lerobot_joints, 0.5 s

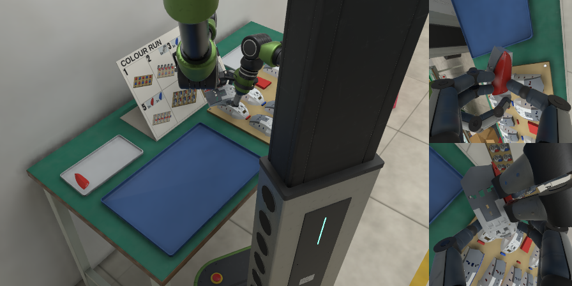R joints -25 -9 98 17 -85 31, 450 -33 123, 60 15 -79, 79 -27 55, 54, tips 0 -36 145, 12 36 146, -12 35 146. L joints -24 19 69 0 -82 -152, 466 4 139, -58 -8 -81, 81 3 -58, 18, tips 0 18 129, 12 -17 130, -12 -17 130. Torso joints 821. Base. Camera -625 463 1050, 66 -27 -70, -38 -92 0
{"right_j1.pos": -24.9, "right_j2.pos": -9.1, "right_j3.pos": 98.1, "right_j4.pos": 16.6, "right_j5.pos": -84.7, "right_j6.pos": 30.9, "right_grip.pos": 43, "right_thumb_x.pos": 0.0, "right_thumb_y.pos": -36.2, "right_thumb_z.pos": 144.9, "right_index_x.pos": 11.5, "right_index_y.pos": 35.6, "right_index_z.pos": 146.4, "right_middle_x.pos": -11.5, "right_middle_y.pos": 34.9, "right_middle_z.pos": 146.2, "left_j1.pos": -23.8, "left_j2.pos": 18.8, "left_j3.pos": 68.7, "left_j4.pos": 0.3, "left_j5.pos": -82.0, "left_j6.pos": -151.9, "left_grip.pos": 14, "left_thumb_x.pos": 0.0, "left_thumb_y.pos": 17.8, "left_thumb_z.pos": 129.0, "left_index_x.pos": 11.5, "left_index_y.pos": -16.9, "left_index_z.pos": 130.2, "left_middle_x.pos": -11.5, "left_middle_y.pos": -17.0, "left_middle_z.pos": 130.2, "t1.pos": 821.5, "forward.pos": 0.0, "left.pos": 0.0, "turn_left.pos": 0.0}

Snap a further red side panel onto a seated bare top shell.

{"right_j1.pos": -24.9, "right_j2.pos": -9.1, "right_j3.pos": 98.2, "right_j4.pos": 16.6, "right_j5.pos": -84.7, "right_j6.pos": 31.0, "right_grip.pos": 32, "right_thumb_x.pos": 0.0, "right_thumb_y.pos": -18.9, "right_thumb_z.pos": 142.0, "right_index_x.pos": 11.5, "right_index_y.pos": 21.0, "right_index_z.pos": 143.5, "right_middle_x.pos": -11.5, "right_middle_y.pos": 21.3, "right_middle_z.pos": 144.2, "left_j1.pos": -23.8, "left_j2.pos": 18.8, "left_j3.pos": 68.7, "left_j4.pos": 0.3, "left_j5.pos": -82.0, "left_j6.pos": -151.9, "left_grip.pos": 24, "left_thumb_x.pos": 0.0, "left_thumb_y.pos": 23.8, "left_thumb_z.pos": 128.7, "left_index_x.pos": 11.5, "left_index_y.pos": -22.6, "left_index_z.pos": 130.3, "left_middle_x.pos": -11.5, "left_middle_y.pos": -22.8, "left_middle_z.pos": 130.3, "t1.pos": 821.5, "forward.pos": 0.0, "left.pos": 0.0, "turn_left.pos": 0.0}
